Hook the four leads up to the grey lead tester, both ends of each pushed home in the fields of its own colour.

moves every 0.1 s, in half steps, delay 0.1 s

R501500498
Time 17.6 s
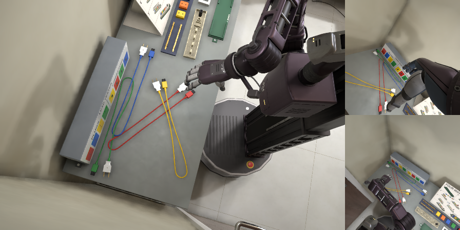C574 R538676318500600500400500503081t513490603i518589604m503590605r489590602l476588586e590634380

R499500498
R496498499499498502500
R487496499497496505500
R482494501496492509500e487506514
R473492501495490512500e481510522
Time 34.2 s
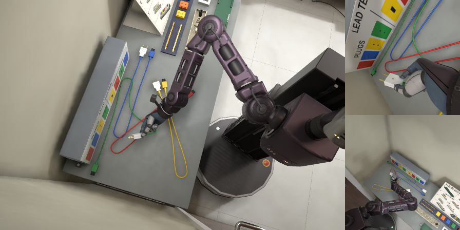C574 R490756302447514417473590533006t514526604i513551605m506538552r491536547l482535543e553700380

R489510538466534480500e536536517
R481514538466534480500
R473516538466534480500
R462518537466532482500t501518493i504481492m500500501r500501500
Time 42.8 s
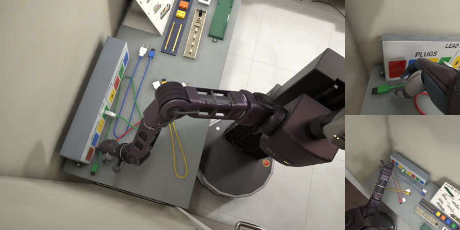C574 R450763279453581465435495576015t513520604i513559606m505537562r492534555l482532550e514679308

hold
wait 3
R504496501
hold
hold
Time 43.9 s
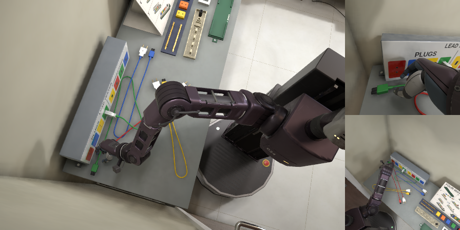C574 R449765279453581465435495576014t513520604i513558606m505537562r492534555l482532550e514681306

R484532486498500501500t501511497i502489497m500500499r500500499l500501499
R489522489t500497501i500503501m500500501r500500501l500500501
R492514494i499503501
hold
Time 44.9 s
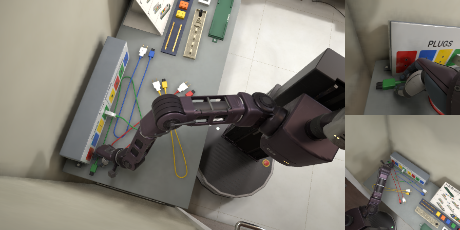C574 R445772276453581465435495576012t513522605i513556606m505537563r492534556l482533550e512687302

Rt500506500i501493500
Rt500505500i501493500
Rt500505500i501493500
Rt500500499i501492499
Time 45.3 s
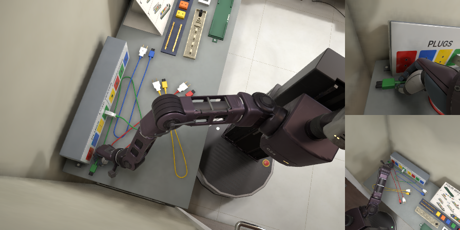C574 R445772276453581465435495576001t513529605i514548607m505537563r492534556l482533550e512687302

Rt500499500i501492498
Rt500505499m500500499r500500499l501500499
Rt500511498i501491497m500500498r500500498l501500498
Rt501515496i502488495m500500497r500500497
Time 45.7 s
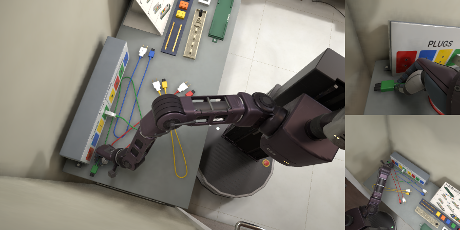C574 R445772276453581465435495576000t513529605i515542605m505537562r492534555l482533550e512687302

Rt501514495i502487494m500500497l501500498
Rt501513495m500500497r500500498l501500498
R513498501500498500500t502511496i500490495m500500497r500500498
R530498503500494500500r500500498l500500498
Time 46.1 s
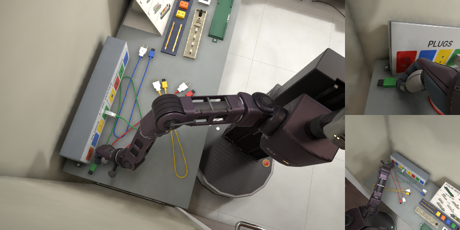C574 R445772276453581465435495576000t510534603i516538604m505537559r492534553l483533547e512687303

R542496503500490500500m500500497r500500498l500500498
R546496502500488500500r500500498l500500498
R535498501500490500500i500491496m500500498r500500498l500500498
R519500501i500492497m500500498r500500498l500501498
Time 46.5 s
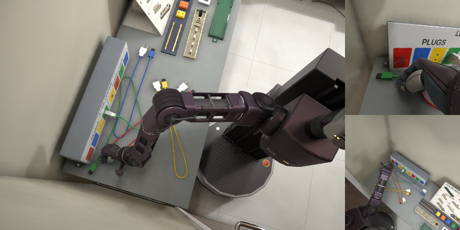C574 R453772276456581462430495571000t509535603i517538604m505537555r492533550l482533545e513684307

Rt504506498i499495498m500500498r500501498
Rt504501500i500502500m500501499r500501499l500501500
R502498499i500503501m500500502r500501501l500500502
Rm500500504r500500503l500500503
Ri501501500m500499504r500500503
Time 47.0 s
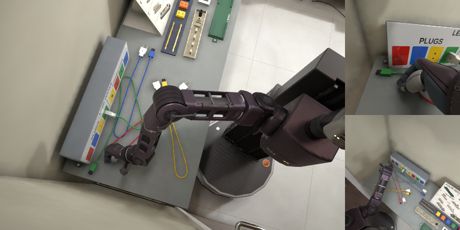C574 R454772276456581461429495570000t508533604i515539604m505537555r492534549l482534545e513684308

Rm500500503r500500503l500500502
Rm500500502
Ri501502500
Rt503499500i500506502m500500502r500500501l500500501
Rt502490501i499515503m500500502r500500502l500500501
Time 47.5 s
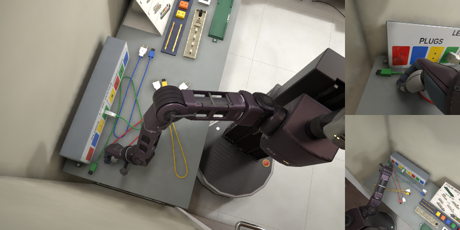C574 R454772276456581461429495570000t509533604i516538604m505537559r492534553l482534547e513684308

Rt502484500i498522502m500500503r500499502l500500501
Ri498521500r500500502l500500501
Ri498513498l501499502
Rt501497500i499506499
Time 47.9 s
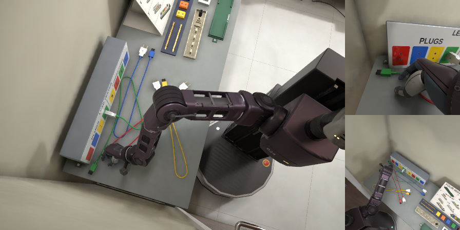C574 R454772276456581461429495570017t511519604i514559606m505537562r492534555l482533549e513684308

hold
R504498501i499500500
R507490504i499499499
R509480510500498500500
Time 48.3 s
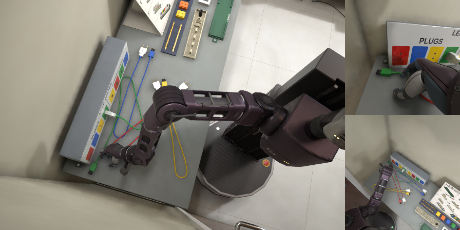C574 R454771276456581461429495570020t512517604i513562605m505537562r492534555l482533550e513683308

R490470511498482499500
R469468508497466497500
R452472505497454495500
R447478502497454495500
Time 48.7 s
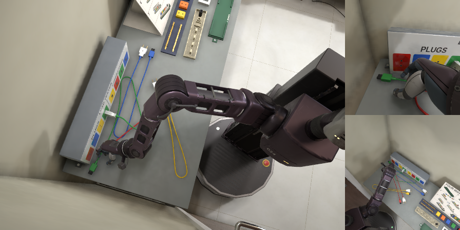C574 R450766278466581452417498555020t512517604i513561605m505537562r492534555l482533550e514681317

R463486500497468497500
Ri500503501
Ri500509501
Ri500511501
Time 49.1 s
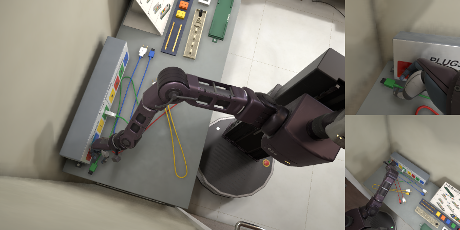C574 R447764278474581447410500543015t512517604i513552604m505537562r492534555l482533550e514682321

Ri500513501
Ri500516501
Ri500517501
R495498497500506500500i500519501
R507498494499520498500i500519500
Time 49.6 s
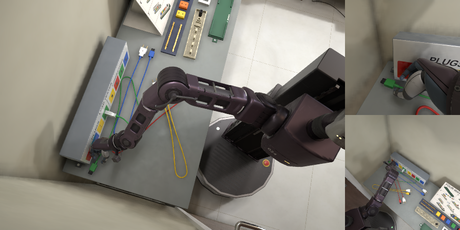C574 R447764277473580447411500545017t512517604i513556605m505537562r492534555l482533550e514682321

R514500492499534498500i501518500
R513502494499540498500i501514499
R509506494499542498500
R505508495499542496500i499503500
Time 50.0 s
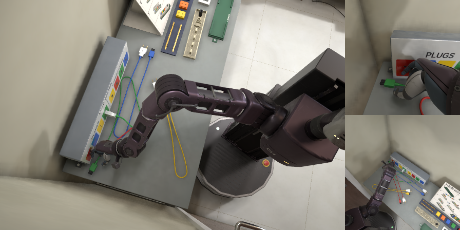C574 R448765276461580455425501566024t512517604i514571605m505537562r492534555l482533550e514680312

R502510493499542498500i499500500
R502510493499542498500i499492501e497520464
R499514490499534498500i500489500e494528470
R493522489499518498500
